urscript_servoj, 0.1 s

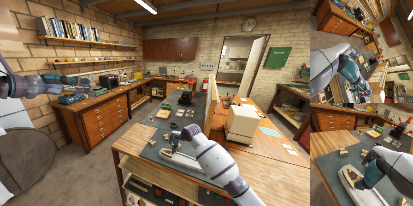R joints 47 22 -37 92 35 -73 32, 764 -35 88, -5 24 -97, 98 18 -1, 46, tips 22 12 154, 22 103 155, 8 54 92. L joints 30 58 23 136 71 -78 120, 532 335 592, 56 -82 -14, -75 -57 35, 119, tips 21 14 152, 30 -130 154, 6 -130 154. Torso joints 563. Camera 127 11 700, 91 11 -39, 12 -99 0
servoj([0.8251, 0.3757, -0.6372, 1.6076, 0.6059, -1.2724, 0.5507]) # right
rq_move(156) # right
set_thumb([0.022, 0.012, 0.154]) # right
set_index([0.022, 0.103, 0.155]) # right
set_middle([0.008, 0.054, 0.092]) # right
servoj([0.5217, 1.0101, 0.4084, 2.3656, 1.2437, -1.3605, 2.0995]) # left
rq_move(0) # left
set_thumb([0.021, 0.014, 0.152]) # left
set_index([0.030, -0.130, 0.154]) # left
set_middle([0.006, -0.130, 0.154]) # left
set_torso([0.563])

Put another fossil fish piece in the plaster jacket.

servoj([0.9090, 0.3986, -0.7063, 1.5283, 0.7461, -1.2478, 0.2367]) # right
rq_move(158) # right
set_thumb([0.022, 0.013, 0.154]) # right
set_index([0.022, 0.104, 0.155]) # right
servoj([0.5209, 1.0095, 0.4098, 2.3653, 1.2448, -1.3606, 2.0983]) # left
